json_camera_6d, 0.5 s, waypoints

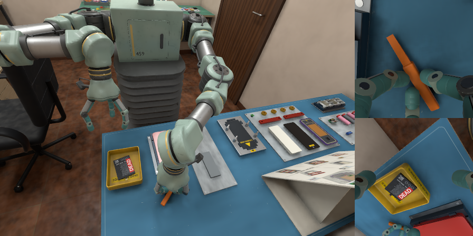R -231 12 541, -4 88 47, 76 -28 59, 100, tips 0 -58 147, 51 28 146, -50 29 147. L -21 228 521, -9 70 71, 87 40 -28, 14, tips 0 17 146, 11 -8 146, -12 -9 144. Base. Camera 1345, 9 -70 -71
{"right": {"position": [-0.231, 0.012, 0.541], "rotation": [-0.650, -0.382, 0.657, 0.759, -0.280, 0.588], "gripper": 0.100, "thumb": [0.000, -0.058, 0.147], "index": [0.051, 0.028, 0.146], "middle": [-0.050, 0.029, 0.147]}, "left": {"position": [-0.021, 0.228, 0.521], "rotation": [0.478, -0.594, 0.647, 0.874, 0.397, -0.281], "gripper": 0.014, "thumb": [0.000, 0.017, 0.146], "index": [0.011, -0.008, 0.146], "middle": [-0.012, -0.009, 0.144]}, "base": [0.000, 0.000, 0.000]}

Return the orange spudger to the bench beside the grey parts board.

{"right": {"position": [-0.231, 0.013, 0.541], "rotation": [-0.650, -0.382, 0.657, 0.759, -0.281, 0.588], "gripper": 0.100, "thumb": [0.000, -0.059, 0.147], "index": [0.051, 0.028, 0.146], "middle": [-0.051, 0.029, 0.146]}, "left": {"position": [-0.017, 0.197, 0.491], "rotation": [0.640, -0.507, 0.578, 0.764, 0.505, -0.402], "gripper": 0.000, "thumb": [0.000, 0.011, 0.144], "index": [0.010, -0.001, 0.145], "middle": [-0.011, -0.003, 0.144]}, "base": [0.000, 0.000, 0.000]}
